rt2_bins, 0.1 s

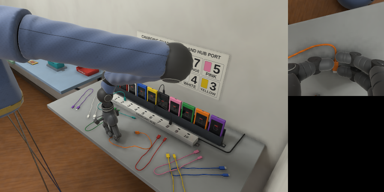R 504 -228 854, 6 -7 -100, 17 98 -6, 3, tips 0 -15 158, 15 8 161, -15 13 160. Base. Camera 39 -950 1661, 58 61 -54, 73 -69 1

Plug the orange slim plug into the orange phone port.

0 128 128 135 128 128 128 255 128 128 128 128 128 128 128 127 128 128 128 128
